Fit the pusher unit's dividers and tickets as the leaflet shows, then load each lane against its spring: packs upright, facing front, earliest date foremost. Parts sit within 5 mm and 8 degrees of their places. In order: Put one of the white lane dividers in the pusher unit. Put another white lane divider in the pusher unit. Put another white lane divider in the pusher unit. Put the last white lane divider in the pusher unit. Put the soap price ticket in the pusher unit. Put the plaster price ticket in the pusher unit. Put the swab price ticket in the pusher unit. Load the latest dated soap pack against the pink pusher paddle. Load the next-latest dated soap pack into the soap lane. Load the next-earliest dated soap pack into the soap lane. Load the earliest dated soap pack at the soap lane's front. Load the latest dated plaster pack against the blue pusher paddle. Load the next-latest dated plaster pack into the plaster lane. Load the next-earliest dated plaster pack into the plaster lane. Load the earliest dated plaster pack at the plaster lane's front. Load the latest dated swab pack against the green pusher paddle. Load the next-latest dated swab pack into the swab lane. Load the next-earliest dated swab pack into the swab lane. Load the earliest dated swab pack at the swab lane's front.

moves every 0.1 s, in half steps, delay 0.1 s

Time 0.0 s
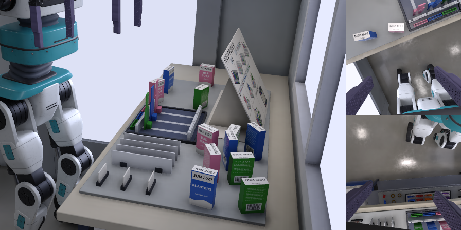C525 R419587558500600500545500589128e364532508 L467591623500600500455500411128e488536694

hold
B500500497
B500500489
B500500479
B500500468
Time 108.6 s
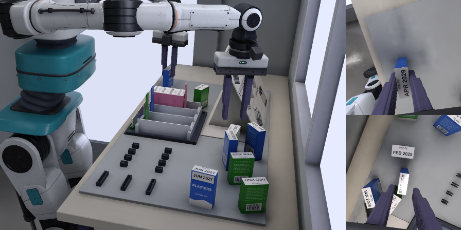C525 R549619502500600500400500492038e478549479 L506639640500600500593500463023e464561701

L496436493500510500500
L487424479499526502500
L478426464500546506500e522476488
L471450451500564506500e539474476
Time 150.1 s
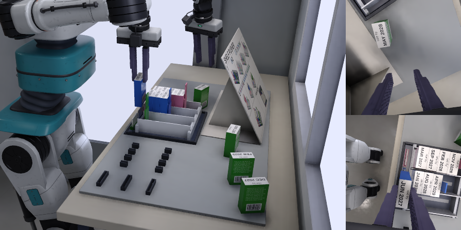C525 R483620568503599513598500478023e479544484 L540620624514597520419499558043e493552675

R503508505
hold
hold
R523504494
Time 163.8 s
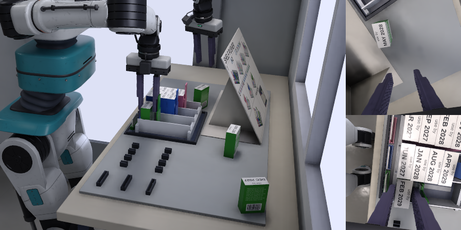C525 R490634553501600500597499476035e478546481 L540620623514597520419499558043e493552675

R524400461502514501509 L488500438
R543414436505522497500 L481500411
R555438416505528497500 L478502399
R560468405505532497500 L482510421
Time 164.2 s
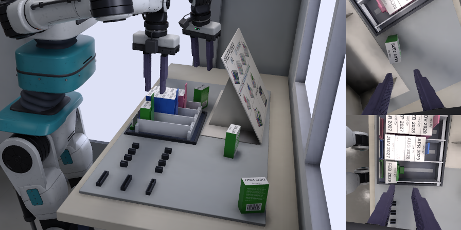C525 R497617543502600503593499464035e472540473 L536620608514597520419499558043e498552667

R563492402505534497500 L491518455
R564506400505536497500e456514447 L496514480
R566510401506536495500e459514456 Le502496499
R566510401506534495500e465518462
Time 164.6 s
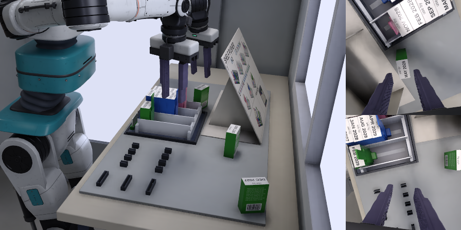C525 R511616520505600507580500441044e461541459 L534623599514597520419499558043e502553657

R564512398504534495500e471516470
R567512397504536495500
R568510399504536493500
R566510399502536492500
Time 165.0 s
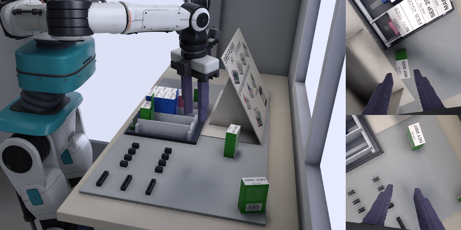C525 R525618497510599509561501421044e455545452 L534623599514597520419499558043e502553657

R566510399502534492500
R566510399502534492500
R566510399502536492500
R566510401500536492500
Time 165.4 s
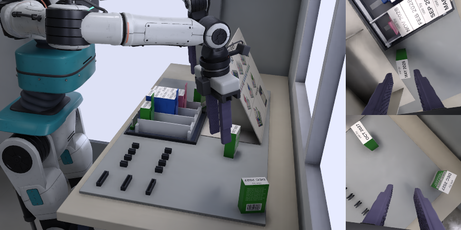C525 R539621474517598508538501407044e454549451 L534623599514597520419499558043e502553657

R564510405500532492500
R555508423500526494500
R539506447499520496500
R520502475
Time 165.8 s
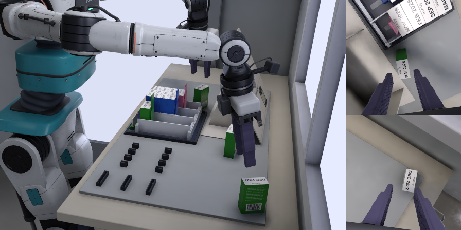C525 R552623453523597504514501401044e462554457 L534623599514597520419499558043e502553657

R508500494499502498500
L500500500
hold
hold
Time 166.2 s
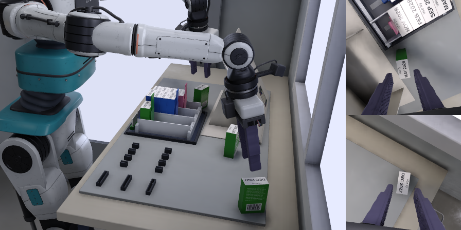C525 R553623452524597503513500401044e462554457 L534623599514597520419499558043e502553657

hold
L503522503500498500500
L506544508
L507554511498498499500
L507552511498498499500
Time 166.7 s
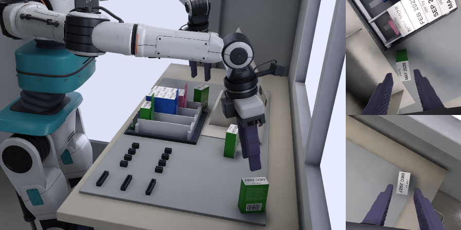C525 R553623452524597503513500401044e462554457 L535627600514597520418499558043e502555657

L505548510
L504540507
L503522505
hold
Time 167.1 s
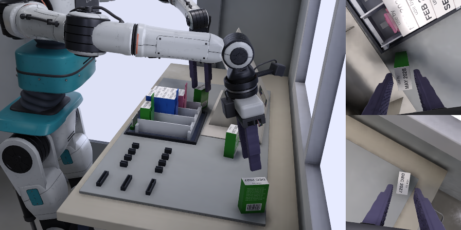C525 R553623452524597503513500401044e462554457 L536638602513597520418500557043e502560659

hold
L500500500500500500484
hold
hold
hold
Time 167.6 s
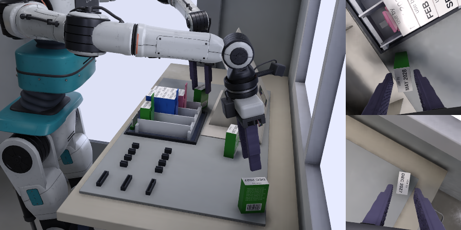C525 R553623452524597503513500401044e462554457 L536639602514597520418500557040e502561659

hold
hold
L495468503
L487436509e494464513
L464420522502496499500
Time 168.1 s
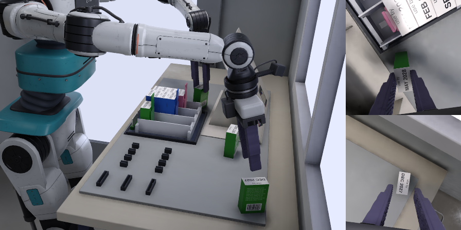C525 R553623452524597503513500401044e462554457 L536634603514597520418500557029e501557660

L436424539502492499500
L412450555502490499500
L396480560504490499500
L386496545504488499500e472496546
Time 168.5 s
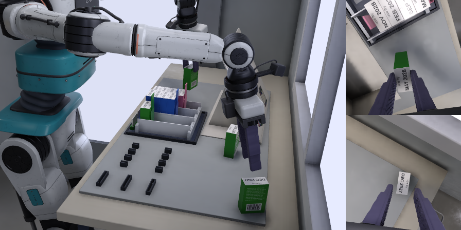C525 R553623452524597503513500401044e462554457 L523621611514597522415501553029e496552670

L381500520504484499500e488494517
L389500479506482500500e523488459
L405500436508482500500e552468403
R501500498 L431500404506484500500e558462363
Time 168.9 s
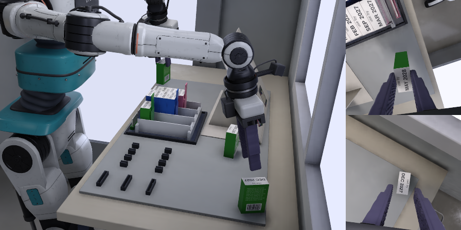C525 R553623453524597503513500401044e462554457 L496620613514595527409501542029e498548666

L453502387506486502500e548478347
L466502379504488501500e533492349
L473500375502488501500e511476353
L478500374502488501500e495474358
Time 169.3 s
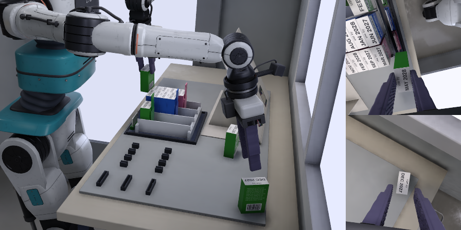C525 R553623452524597503513500401044e462554457 L486620592512594532406500534029e505545640

L479500375502490499500e486496366
L480502381502492499500e478510378
L481506392500492500500e472512393
L486522423498494499500
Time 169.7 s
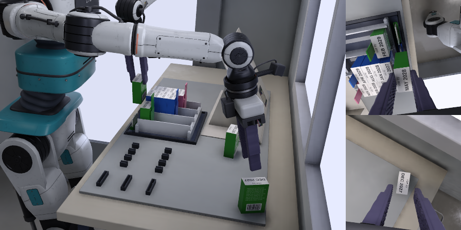C525 R553623452524597503513500401044e462554457 L481620563509593537403500525029e499543605

L492534456498496499500
L498526480
hold
hold
